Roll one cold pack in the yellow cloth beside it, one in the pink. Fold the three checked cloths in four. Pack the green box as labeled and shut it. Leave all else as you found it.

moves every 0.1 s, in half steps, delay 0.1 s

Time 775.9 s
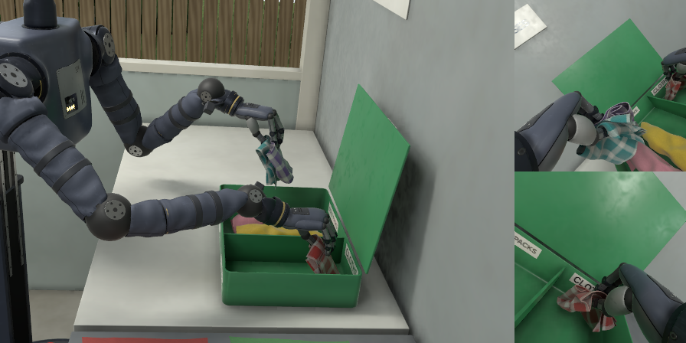C523 R550679573549587504587451507000t515536625i523551626m504551627r487547621l472549609e436646529 L519646647548587487416550523003t516467626i522448626m503449626r487451622l472451610e423667691

R476516499499500501500
R476518499500500503500
R479518499500500503500
R479520499500500503500
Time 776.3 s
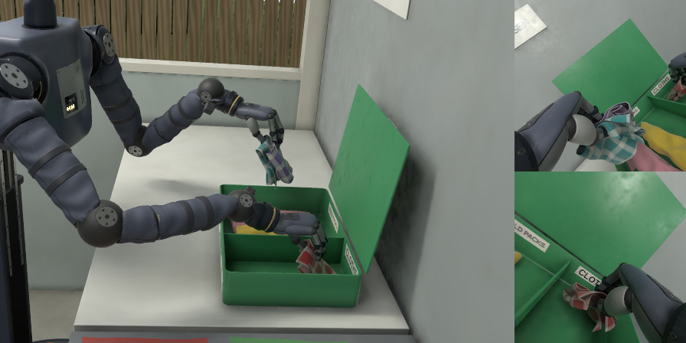C523 R545683573548588504587452507000t515536625i523551626m504551627r487547621l472549609e432649527 L519646647548587487416550523003t516467626i522448626m503449626r487451622l472451610e423667691

R479522499500500503500
R480522497500500503500
R480524497499500504500
R482524499499500504500
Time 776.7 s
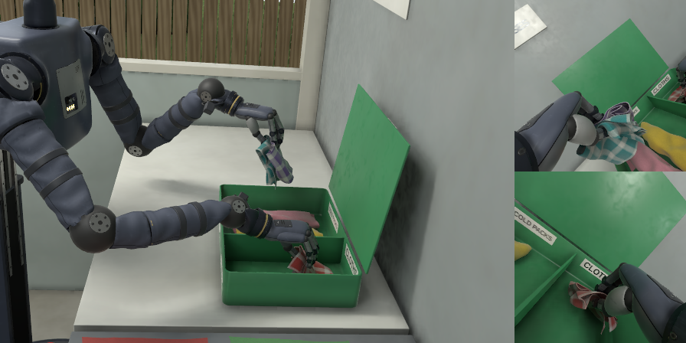C523 R540688572546589504588454507000t515536625i523551626m504551627r487547621l472549609e428651526 L519646647548587487416550523003t516467626i522448626m503449626r487451622l472451610e423667691

R483524500
R486526500501500504500
R489524500
R490522499500498503500
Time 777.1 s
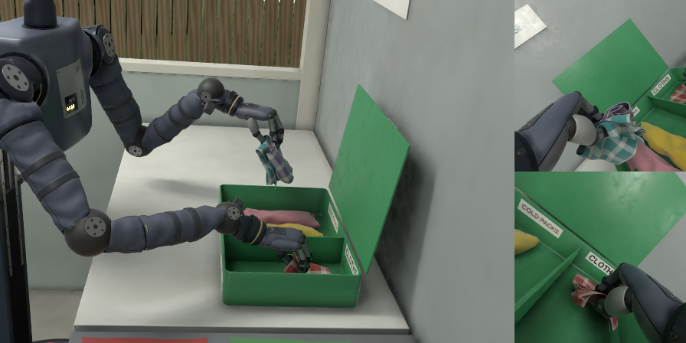C523 R537693572544590504590456507000t515536625i523551626m504551627r487547621l472549609e426653526 L519646647548587487416550523003t516467626i522448626m503449626r487451622l472451610e423667691

R492518500
R496512499499500501500
R497506500
hold
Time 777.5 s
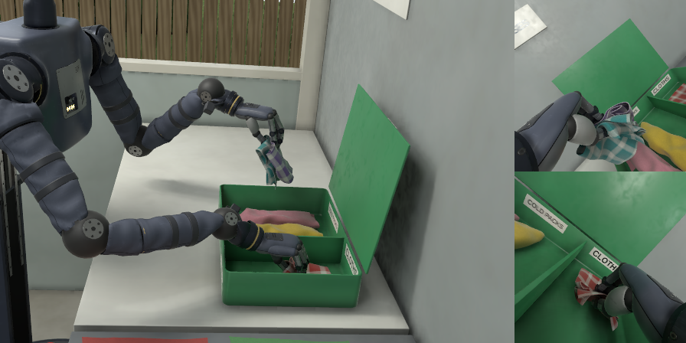C523 R536697572543590504590457508000t515536625i523551626m504551627r487547621l472549609e425654526 L519646647548587487416550523003t516467626i522448626m503449626r487451622l472451610e423667691

hold
hold
hold
hold
R500500500
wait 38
R503500500
R508502500
R511502500
R511500503
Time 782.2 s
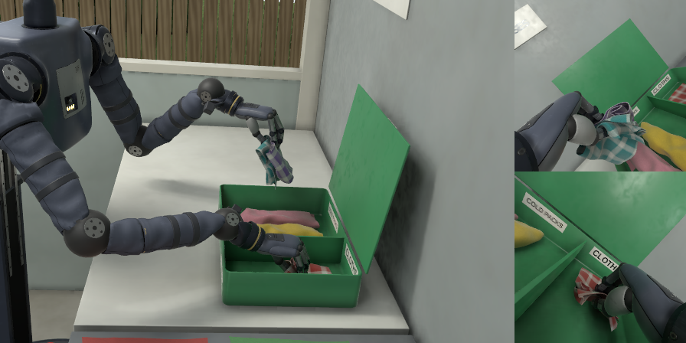C523 R537697572543590504590457508000t515536625i523551626m504551627r487547621l472549609e425654526 L519646647548587487416550523003t516467626i522448626m503449626r487451622l472451610e423667691

R510500501
R508502500
R506502500
R503500500
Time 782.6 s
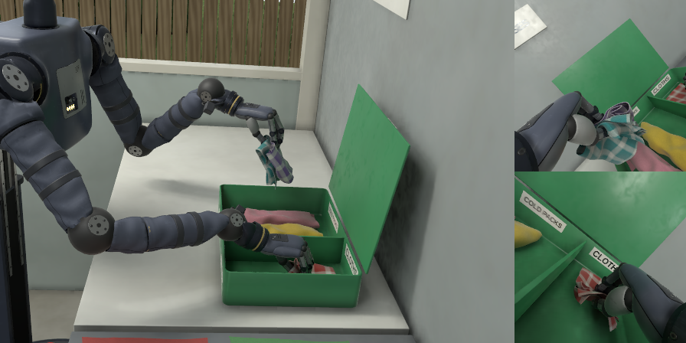C523 R539697572543590504590457508000t515536625i523551626m504551627r487547621l472549609e427653528 L519646647548587487416550523003t516467626i522448626m503449626r487451622l472451610e423667691

hold
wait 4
R497500500
R494500500t502517494i497494498m500496497r500504501l499503501
R492500500t501502497i498507500m500509499r500513501l498513501
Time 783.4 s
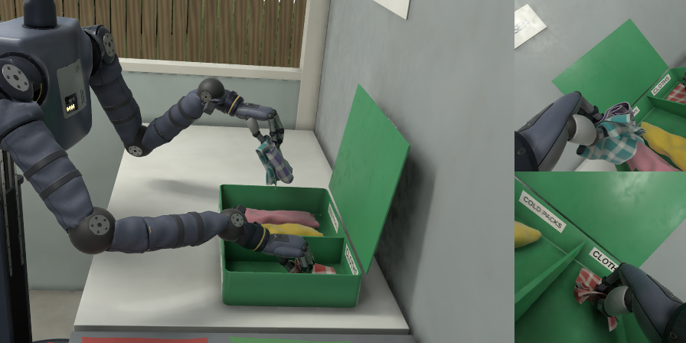C523 R539697573543590504590457508000t515536625i523551626m504551627r487547621l472549609e427653528 L519646647548587487416550523003t516467626i522448626m503449626r487451622l472451610e423667691

R492500497t500487499i500520500m500520498r500522501l499521501
R492500497t500482499i500520500m501517499r499524501l501522500e499498490
R493500499t500482501i500519499m500515499r501515499l502514499
R493498499t500492500i499508499m500508500r501508499l502507499
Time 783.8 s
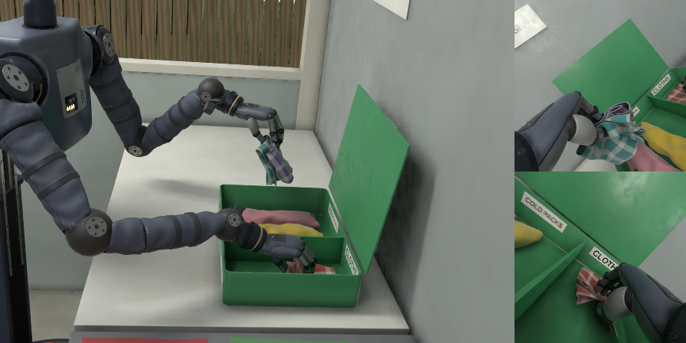C523 R537697572543590504590457508024t515527624i522566626m504566626r487567623l471568611e426654527 L519646647548587487416550523003t516467626i522448626m503449626r487451622l472451610e423667691

R492500500r501502499l501504499
R492500500
R492500500
R493498499
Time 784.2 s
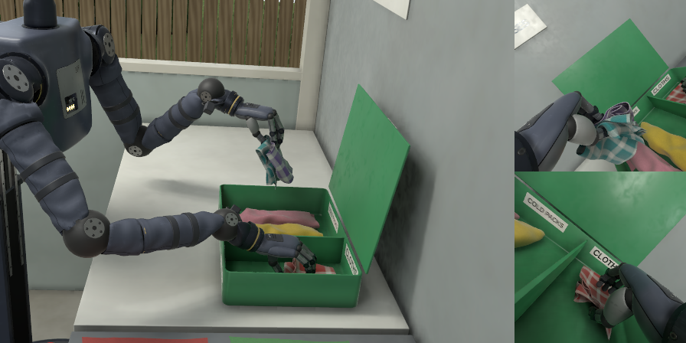C523 R535697572543590504590457508040t515519624i521574625m504574625r488574622l473576609e425654526 L519646647548587487416550523003t516467626i522448626m503449626r487451622l472451610e423667691

R493498499
R493498499
R493500499
R492500500
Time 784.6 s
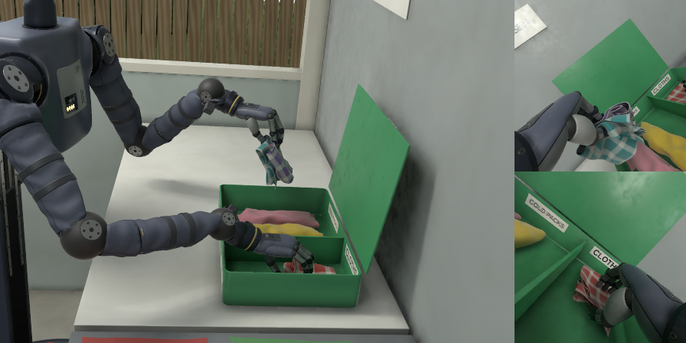C523 R534697572543590504590457508040t515519624i521574625m504574625r488574622l473577609e424655525 L519646647548587487416550523003t516467626i522448626m503449626r487451622l472451610e423667691

R492500500
R489496500
R484494499
R483490500
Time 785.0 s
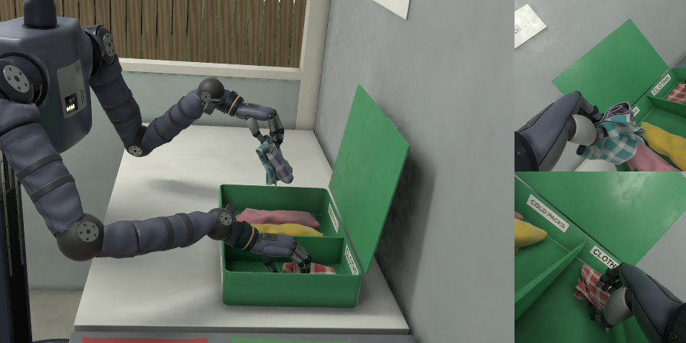C523 R532697572543590504590457508040t515519624i521574625m504574625r488574622l473577609e422655524 L519646647548587487416550523003t516467626i522448626m503449626r487451622l472451610e423667691

R484486499
R487476499
R487468499
R487458499
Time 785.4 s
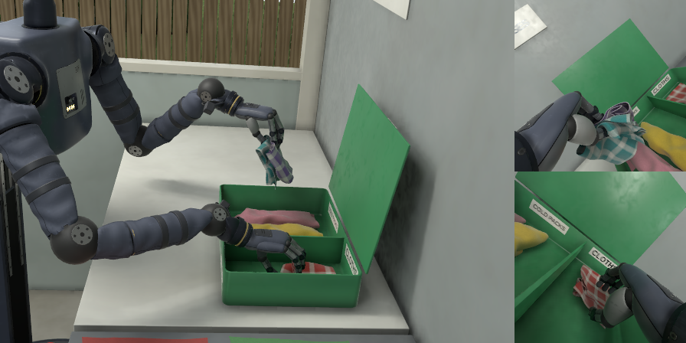C523 R529694572543590504590457508040t515519624i521574625m504574625r488574622l473577609e420655521 L519646647548587487416550523003t516467626i522448626m503449626r487451622l472451610e423667691

R487454499
R487450499
R487448496500500503500e508478475
R489444494
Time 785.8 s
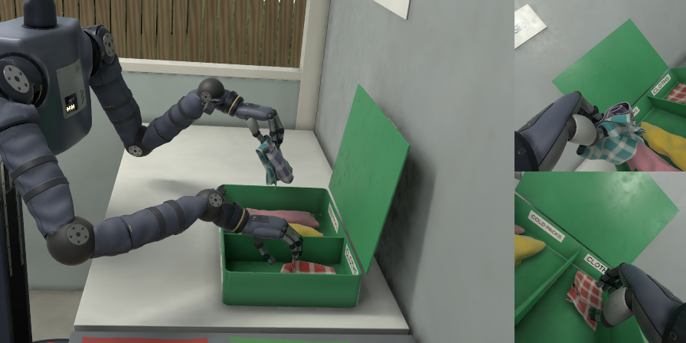C523 R526684571543590504590457508040t515519624i521574625m504574625r488574622l473577609e420653517 L519646647548587487416550523003t516467626i522448626m503449626r487451622l472451610e423667691

R489442492
R487442490
R487444490500500503500
R490452493
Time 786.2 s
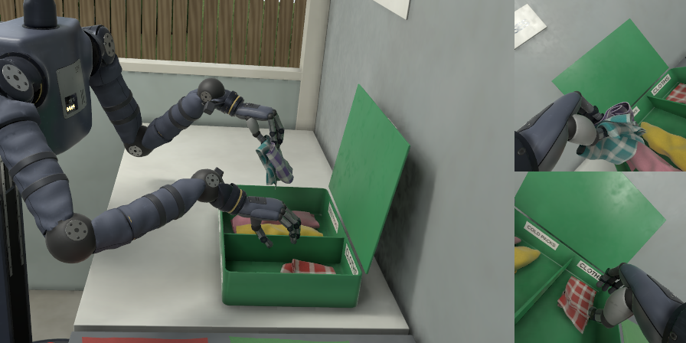C523 R523672570542591504591458508040t515519624i521574625m504574625r488574622l473577609e421649512 L519646647548587487416550523003t516467626i522448626m503449626r487451622l472451610e423667691

R494466494
R497484497
hold
hold
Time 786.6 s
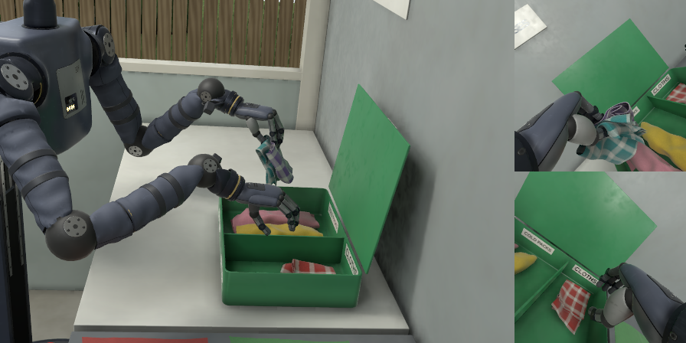C523 R522665568541591504591459508040t515519624i521574625m504574625r488574622l473577609e422646510 L519646647548587487416550523003t516467626i522448626m503449626r487451622l472451610e423667691

hold
hold
hold
hold
R500498500
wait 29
R500502500t500499500i500501500m500501500r500501500l500501500
R506510500500500503500t500496500i500504500m500505500r500505500l500505500
R511518500500500506500
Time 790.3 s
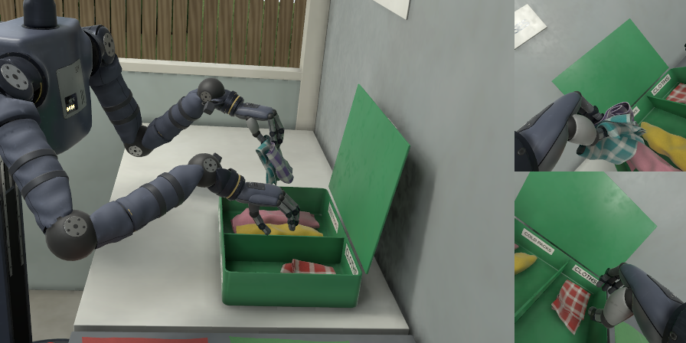C523 R522665568541591504591459508040t515519624i521574625m504574625r488575622l473577609e422646510 L519646647548587487416550523003t516467626i522448626m503449626r487451622l472451610e423667691

R520528497499500510500i500503500m500503500l500503500
R524540496499500513500
R527546496499500516500t500499500e524490516
R528546497499500516500e527488518
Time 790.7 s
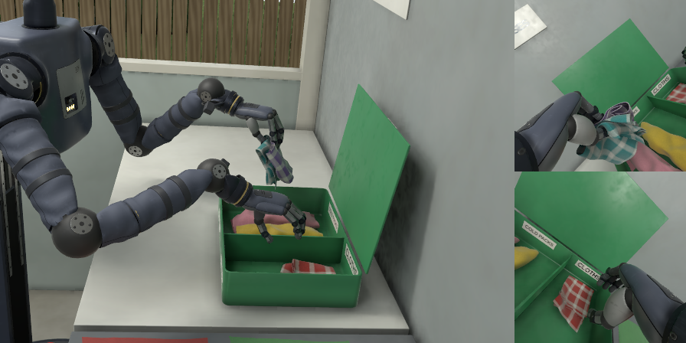C523 R525671568534594503594466508048t515516624i521578625m504579626r488579621l472581609e425646512 L519646647548587487416550523003t516467626i522448626m503449626r487451622l472451610e423667691

R525544497499500516500
R521544499499500516500
R517544497499500516500
R516542499499500513500
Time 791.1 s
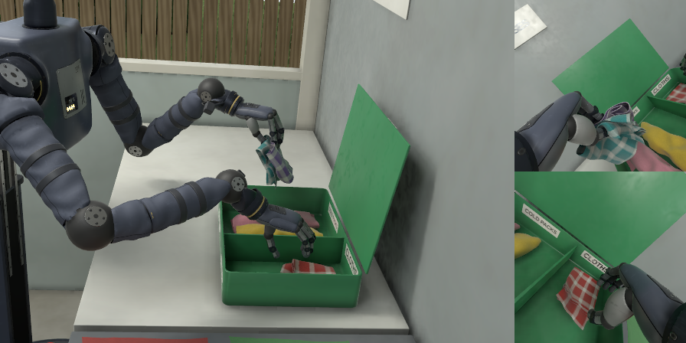C523 R530681567523597502597477509049t515515624i521578625m504579626r488579621l472581609e430644516 L519646647548587487416550523003t516467626i522448626m503449626r487451622l472451610e423667691

R516542499499500513500
R514540497499500513500
R513536499500500511500
R508532500499500510500
